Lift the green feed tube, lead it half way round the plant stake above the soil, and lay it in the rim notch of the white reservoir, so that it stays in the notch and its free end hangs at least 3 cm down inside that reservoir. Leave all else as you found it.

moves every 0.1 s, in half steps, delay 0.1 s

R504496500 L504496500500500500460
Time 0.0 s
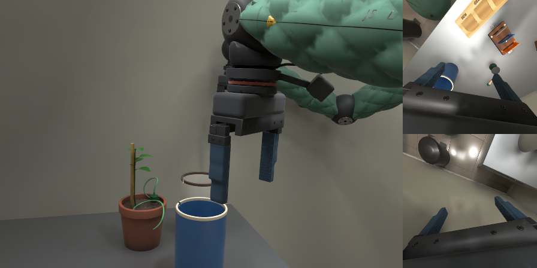C510 R530528525500600500436500423110e643521555 L519535357500600500436500423110e595496257

L502496506500508500460
L498498514500518500460
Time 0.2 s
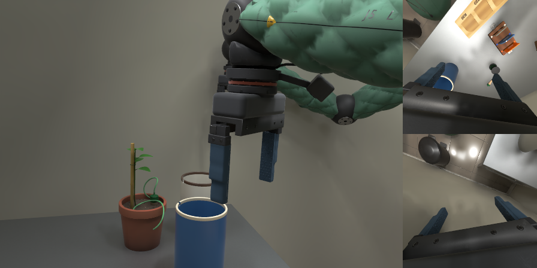C510 R530528525500600500436500423110e644521555 L520535357500600500435500424108e595496257

L492498522500532500460
L490498530500544500460
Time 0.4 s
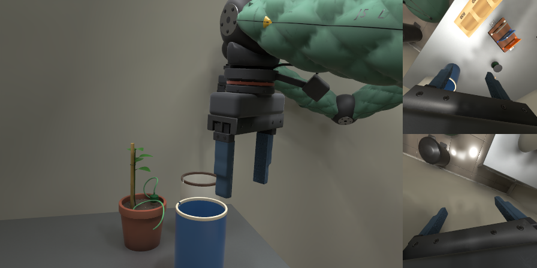C510 R530528525500600500436500423110e644521555 L519535359500600500429500429065e593495257

L488498538500554500472
L486498542500560502500e440450518
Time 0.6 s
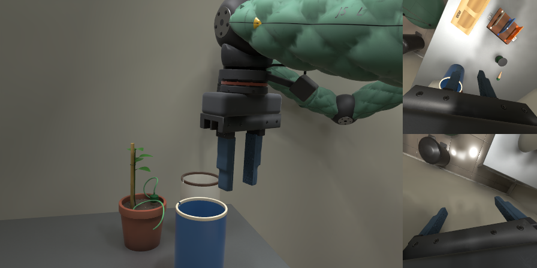C510 R530528525500600500436500423110e643521555 L517535362500600500418500443030e589492258

L486498544500564502500e436444522
L486498544502564500500e442464524
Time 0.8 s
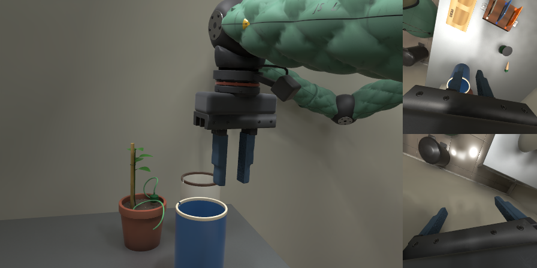C510 R530528525500600500436500423110e643521555 L515535367500600499407500463030e584488260

L486498544502564500500e442474530
L486498542500562500500
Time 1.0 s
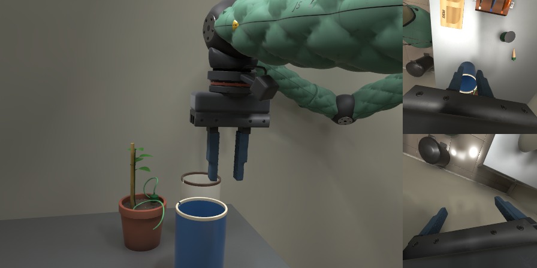C510 R530528525500600500436500423110e644521555 L513535372500600500401500486030e579484262

L486498542500562500500
L486498544500564500500
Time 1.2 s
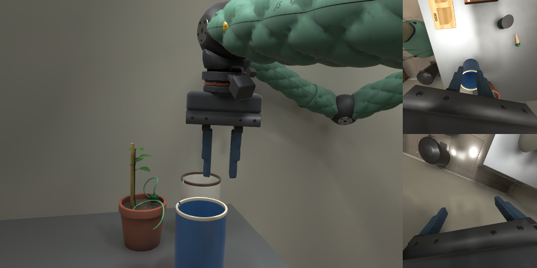C510 R530528525500600500436500423110e644521555 L511536376500600500400500509030e574482264

L486498544500564502500
L486498544502564502500
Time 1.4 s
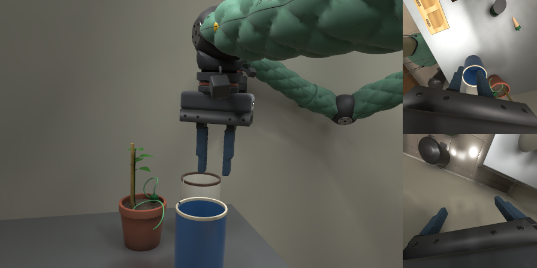C510 R530528525500600500436500423110e644521555 L509536381500600499405500533030e568476267

L486500542502562500500
L486500542500562500500
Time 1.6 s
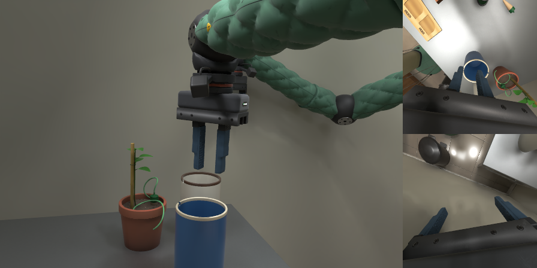C510 R530528525500600500436500423110e644521555 L508536384500600500412500548030e563471270

L486504542500564500500
L486506540502564500500
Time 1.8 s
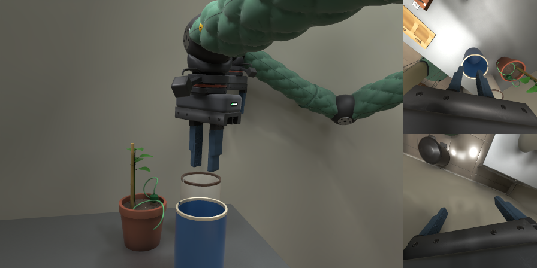C510 R530528525500600500436500423110e644521556 L506537390500600500430500571030e557464274

R504498500 L488510540502564500500
L488512538500562502500e446438560
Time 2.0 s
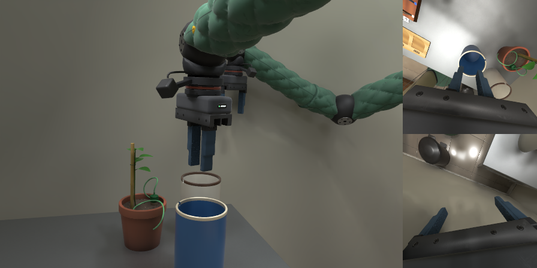C510 R530528525500600500436500423110e644521555 L504538394500600500449500586030e552458278

L490514538500562502500e448440562
L490516538500564500500e448430568
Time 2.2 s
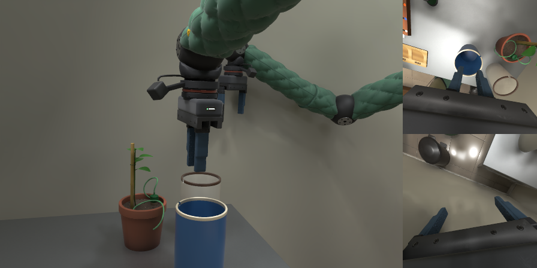C510 R530528525500600500436500423110e644521555 L502540398500600500470500595030e548452283

L488514536502562500500e450428574
L488514536502562500500e454442572
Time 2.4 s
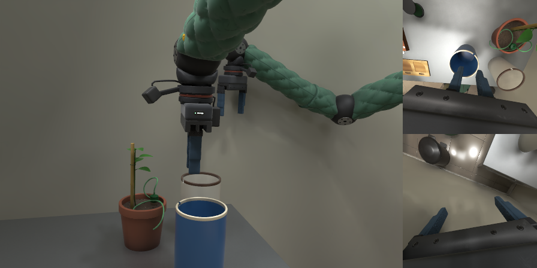C510 R530528525500600500436500423110e644521556 L500542402500600500493500600030e543446289

L488516536500562500500e456456570
L488516538500564500500e454448580
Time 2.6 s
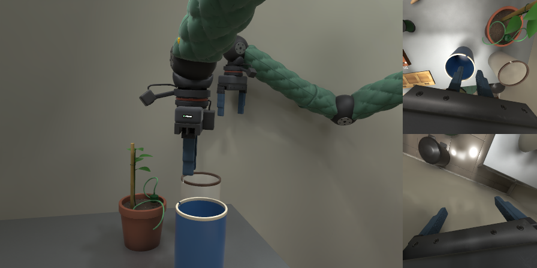C510 R530528525500600500436500423110e644521556 L499544406500600500516500599030e540440295

L488518536500564500500e456444586
L488518536502564502500e460458582
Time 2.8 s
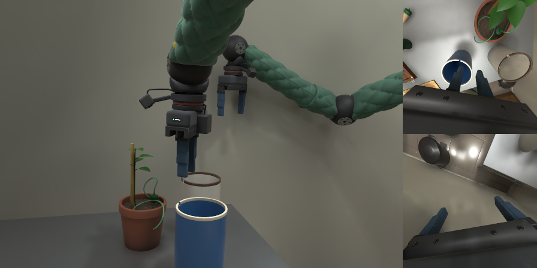C510 R530528525500600500436500423110e644521555 L497547410501600500539500592030e536436301

L492522532502560502500
L492524528500556500500e466470576
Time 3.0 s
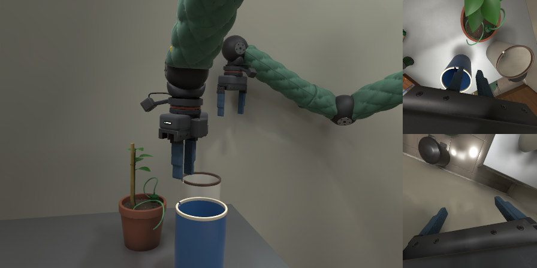C510 R530528525500600500436500423110e644521555 L495549414500600500559500581030e532431308

L494526522500548500500e468470578
L494522518500540500500
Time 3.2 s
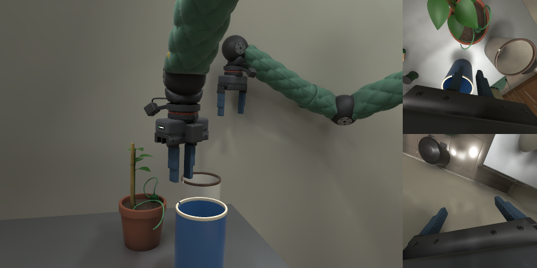C510 R530528525500600500436500423110e644521556 L494552417501600500573500568030e530428314

R504496500 L498518514500532500500
L500512510500522500500
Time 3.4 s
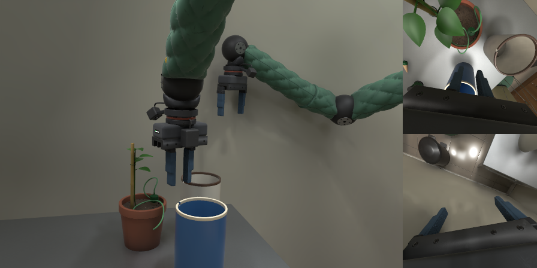C510 R530528525500600500436500423110e644521555 L493555419501600500582500557030e528426320

L502506504502512502500
hold
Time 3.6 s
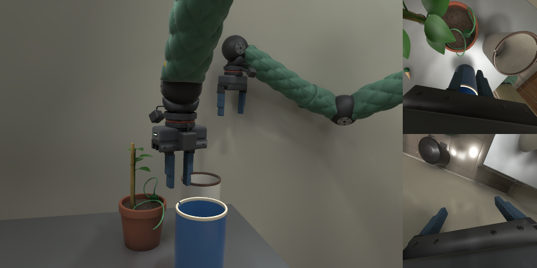C510 R530528525500600500436500423110e644521555 L493557420501600500586500551030e526426322

L504498498500502500500
hold
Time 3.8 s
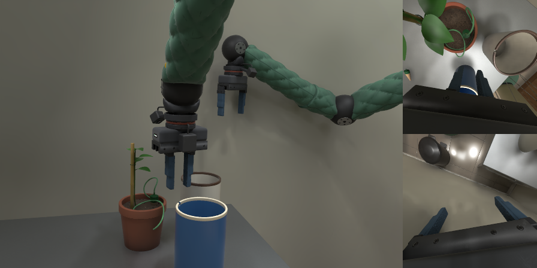C510 R530528525500600500436500423110e644521555 L493557420500600500587500550030e526426322

hold
L504496500
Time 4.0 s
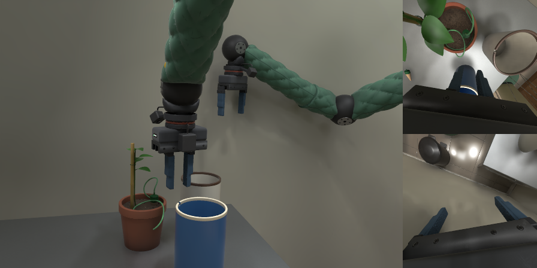C510 R530528525500600500436500423110e644521556 L493557420500600500587500550030e526426322

hold
hold
hold
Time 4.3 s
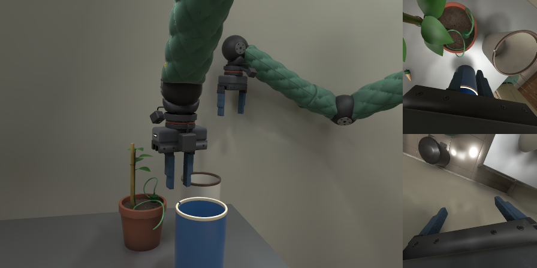C510 R530528525500600500436500423110e644521555 L493557420500600500587500550030e526426322

hold
L504494500
L506492498
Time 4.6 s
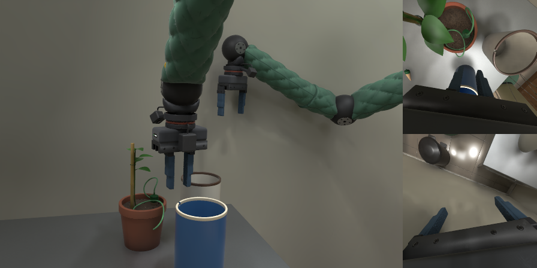C510 R530528525500600500436500423110e644521555 L493557420500600500587500550030e526426322

hold
hold
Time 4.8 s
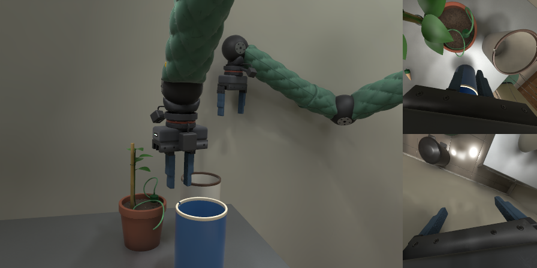C510 R530528525500600500436500423110e644521555 L494557419501600500587500550030e526426322

hold
L496508500504494512500
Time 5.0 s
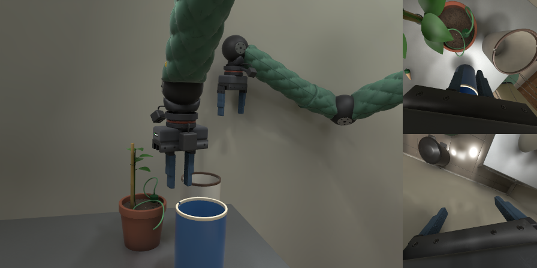C510 R530528525500600500436500423110e644521555 L494557419501600500587500550030e527426321

L490520498506488522500e492486526
L488528494508482528500e490476538
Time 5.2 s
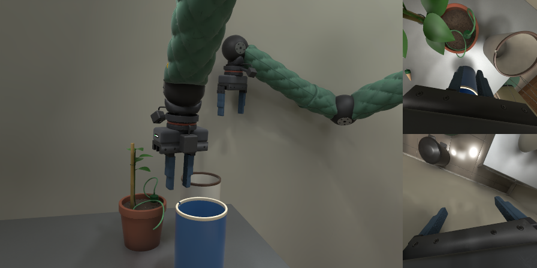C510 R530528525500600500436500423110e644521555 L493558419495600502585503552030e527426321

L486526496510482530500e488492534
L486530494510484528500
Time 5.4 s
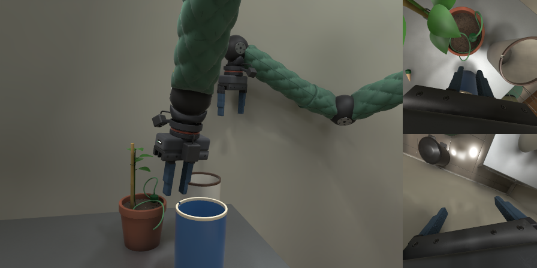C510 R530528525500600500436500423110e644521556 L491562419485599504581510558030e526424324

L488532494508486526500
L490530496506490518500
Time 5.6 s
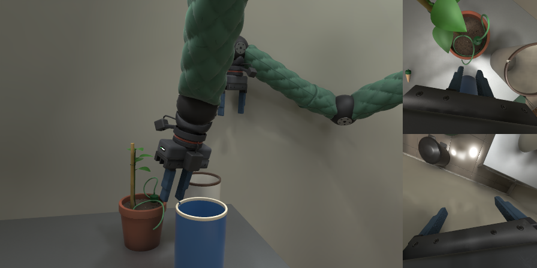C510 R530528525500600500436500423110e644521555 L489565418475597506576516563030e526425324

L492522500
L496510502
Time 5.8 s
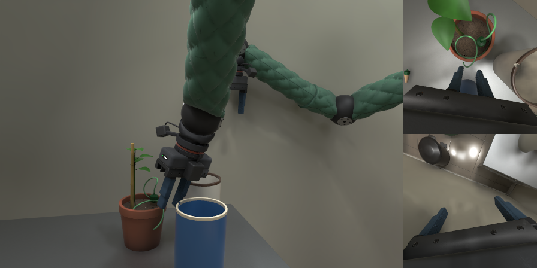C510 R530528525500600500436500423110e644521555 L488569418469595507573519566030e525428324

L502500502500500502500
hold
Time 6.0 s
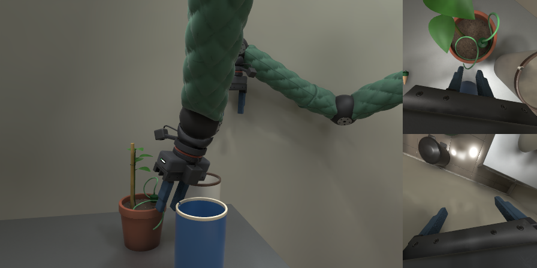C510 R530528525500600500436500423110e644521555 L487570418469595507573519566030e524429325

R504496500 L504496498
hold
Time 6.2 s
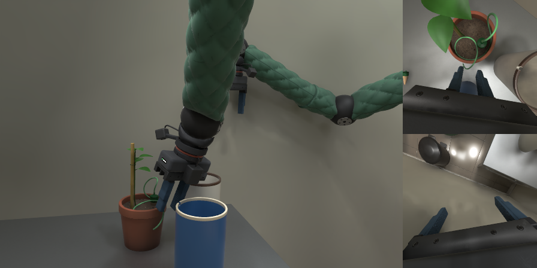C510 R530528525500600500436500423110e644521556 L487570418469595507573519566030e524429325

hold
hold
L504496500
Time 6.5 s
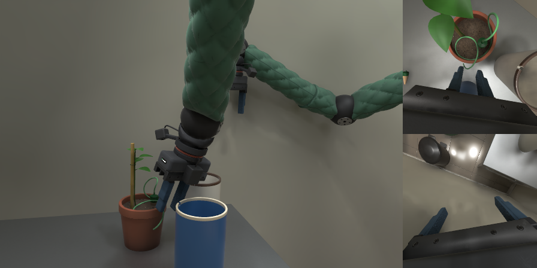C510 R530528525500600500436500423110e644521555 L487570418469595507573519566030e524429325

L504496500
L502504500e488498534
L498512500e484494548
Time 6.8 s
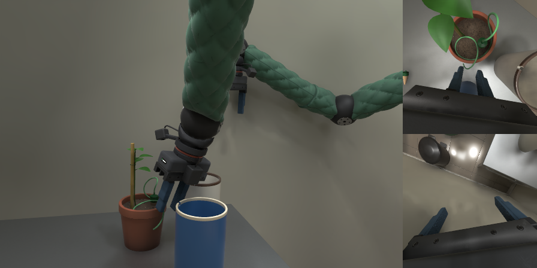C510 R530528525500600500436500423110e644521555 L487570418469595507573519566030e524429325

L498514502e482490554
L498510502e484490550
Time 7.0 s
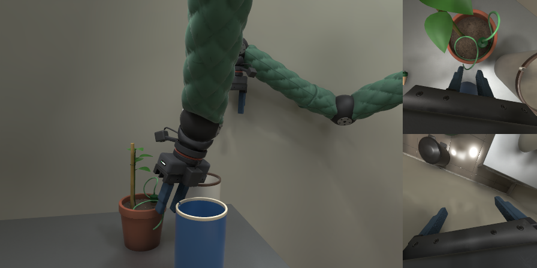C510 R530528525500600500436500423110e644521556 L487571418469595507573519566030e524428328

hold
hold
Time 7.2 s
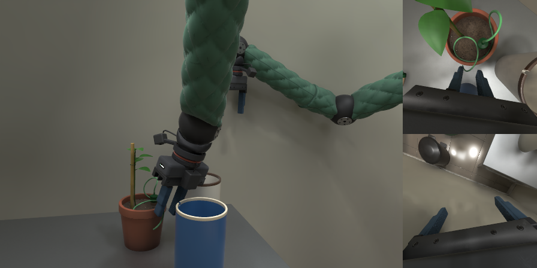C510 R530528525500600500436500423110e644521555 L486573419469595507573519566030e523426331

L504496498
L504496500500500498470
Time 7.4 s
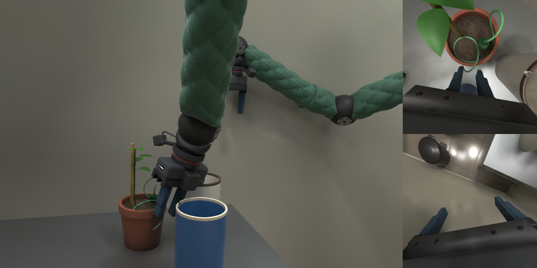C510 R530528525500600500436500423110e644521555 L486573419469595507573519566030e523426331

hold
hold
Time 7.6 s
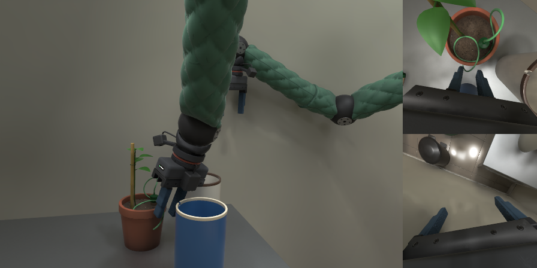C510 R530528525500600500436500423110e644521555 L486573418469595507573519566030e523426332

hold
hold
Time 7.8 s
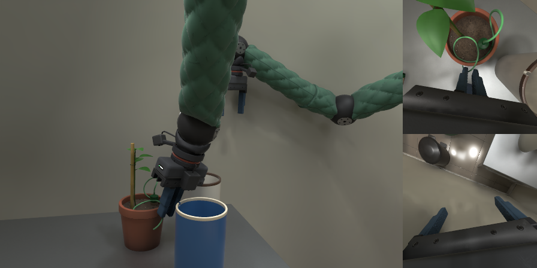C510 R530528525500600500436500423110e644521555 L486573419470595507573518566002e523426332

hold
hold
hold
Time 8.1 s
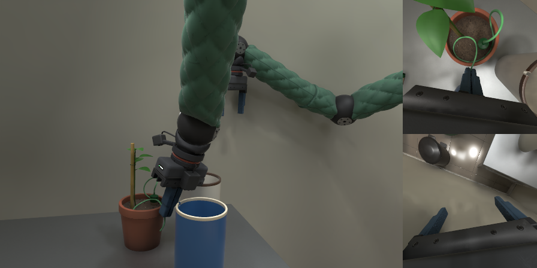C510 R530528525500600500436500423110e644521555 L486573419470595507573518566001e523426332

L508482498
L512466496
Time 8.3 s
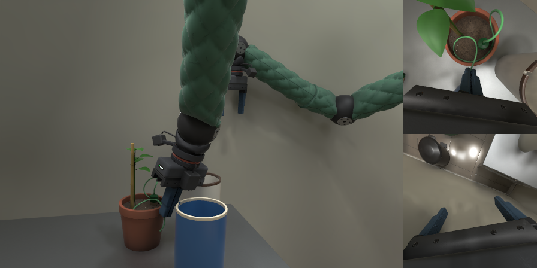C510 R530528525500600500436500423110e644521555 L486573419470595507573518566001e523426332

L518448496
L522440492498498500500e512474488
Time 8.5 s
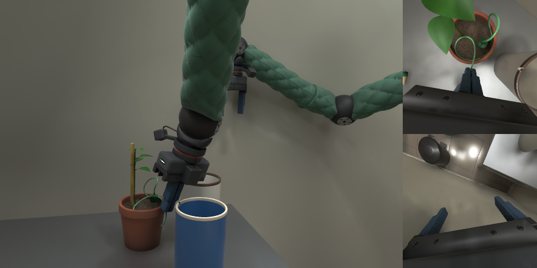C510 R530528525500600500436500423110e644521555 L487569418470595507573518566001e524424330

L524426490498494494500e516468484
L528418484498490486500e522462478
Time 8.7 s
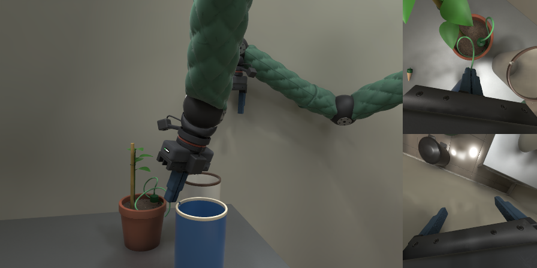C510 R530528525500600500436500423110e644521555 L489563418470595507572518566001e526421327

L528410482498486482500e524458476
L528412478496482478500e524468474
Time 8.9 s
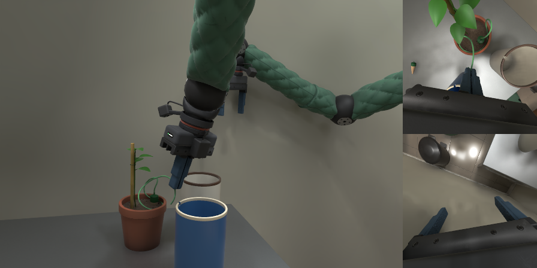C510 R530528525500600500436500423110e644521555 L492554416475597505571514569001e529417322

L524414478496482476500
L520420476496484476500
